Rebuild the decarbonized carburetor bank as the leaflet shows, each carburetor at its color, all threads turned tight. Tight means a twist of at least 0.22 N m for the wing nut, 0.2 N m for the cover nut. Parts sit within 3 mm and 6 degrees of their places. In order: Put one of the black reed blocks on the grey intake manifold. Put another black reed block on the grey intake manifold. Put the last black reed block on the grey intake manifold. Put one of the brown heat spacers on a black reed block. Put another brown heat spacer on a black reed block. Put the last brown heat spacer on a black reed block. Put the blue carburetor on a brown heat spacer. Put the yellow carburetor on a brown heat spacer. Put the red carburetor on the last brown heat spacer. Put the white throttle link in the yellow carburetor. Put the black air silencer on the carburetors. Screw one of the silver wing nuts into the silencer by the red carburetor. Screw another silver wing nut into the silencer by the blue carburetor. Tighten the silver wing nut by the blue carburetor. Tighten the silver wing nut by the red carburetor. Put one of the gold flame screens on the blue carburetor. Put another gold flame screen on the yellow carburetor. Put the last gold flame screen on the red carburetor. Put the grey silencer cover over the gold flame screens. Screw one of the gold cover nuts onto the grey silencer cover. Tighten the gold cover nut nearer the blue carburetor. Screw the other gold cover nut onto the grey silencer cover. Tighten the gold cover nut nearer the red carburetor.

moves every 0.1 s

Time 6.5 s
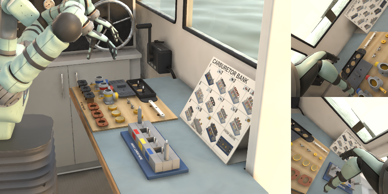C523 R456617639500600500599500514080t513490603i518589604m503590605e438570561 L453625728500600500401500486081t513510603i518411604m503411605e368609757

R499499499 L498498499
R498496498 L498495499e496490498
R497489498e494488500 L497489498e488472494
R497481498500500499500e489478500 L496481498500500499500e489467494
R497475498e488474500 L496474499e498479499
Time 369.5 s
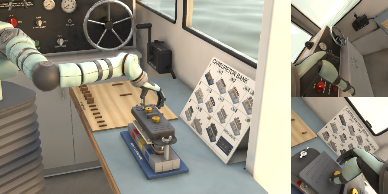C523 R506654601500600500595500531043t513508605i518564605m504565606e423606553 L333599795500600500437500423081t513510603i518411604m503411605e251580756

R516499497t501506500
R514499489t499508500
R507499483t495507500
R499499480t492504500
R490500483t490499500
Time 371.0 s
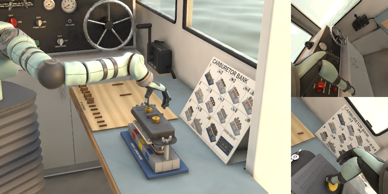C523 R510654601500600500595500531046t522505604i518564605m504565606e426606555 L333599796500600500437500423081t513510603i518411604m503411605e251580756

R500500480t491511500
R492500480t487508500
R485501484t484500501
R482502493t484491502
R483502503t484481503
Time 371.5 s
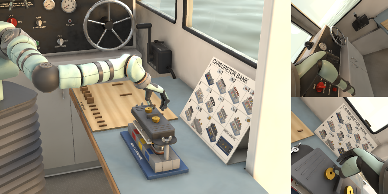C523 R507653596501600500595499531015t518537599i518564605m504565606e421607551 L333599795500600500437500423081t513510603i518411604m503411605e251580756

R488501510t485472504
R494500513t488465505
R502500510t492460504
R508500504t495459503
R511502495t499461500
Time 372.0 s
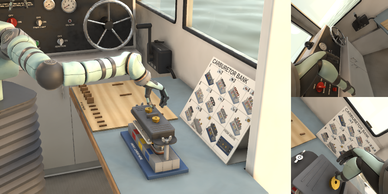C523 R509653602500600500595500532028t504523602i518564605m504565606e425606554 L333599796500600500437500423081t513510603i518411604m503411605e251580756

R510503487t502465499
R503504480t503469497
R495504477t502472496
R486503480t500472496
R479501487t503475497
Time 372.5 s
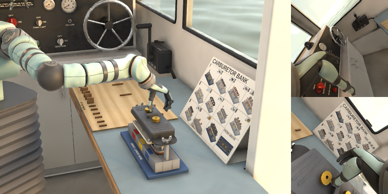C523 R511654595500600500595501531053t508498603i518564605m504565606e423607553 L334599795500600500436500423081t513510603i518411604m503411605e251580756

R479498500t505500500
R485498511500500500500t502519502
R495500516t501521502
R503500517t501516501
R510499512
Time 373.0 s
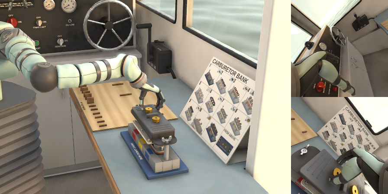C523 R505654600500600500595500531042t513510604i518564605m504565606e421607552 L333599795500600500436500423081t513510603i518411604m503411605e251580756

R514498506t500504500
R514498497t499506500
R513499489t497507500
R507499483t494506500
R500500480t490503500
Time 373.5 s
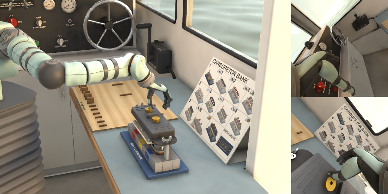C523 R511654599500600500595500531033t520519604i518564605m504565606e425606555 L333599796500600500437500423081t513510603i518411604m503411605e251580756

R491500482t489498500
R483501487t490492500
R476500497t495488501
R475498505t499488501
R484498505t502493500e490505495
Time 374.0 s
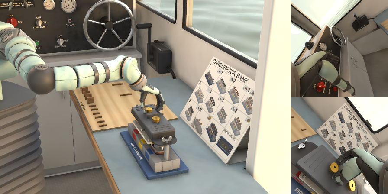C523 R503654595500600500595500531037t507515604i518564605m504565606e418608550 L333599795500600501437500423081t513510603i518411604m503411605e251580756

Rt504498500
Rt505501500
hold
hold
hold
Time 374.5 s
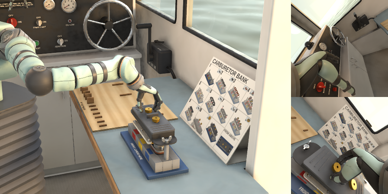C523 R502654596500600500595500531038t512513604i518564605m504565606e417609550 L333599795500600500437500423081t513510603i518411604m503411605e251580756

hold
hold
hold
hold
hold
hold
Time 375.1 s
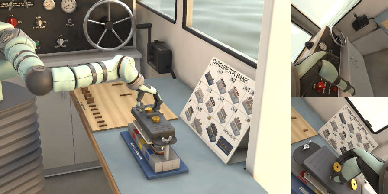C523 R502654596500600500595500531038t512513604i518564605m504565606e417609550 L333599795500600500437500423081t513510603i518411604m503411605e251580756

R506498509
R512498518
R515498516
R517498508t500503500
R516499498
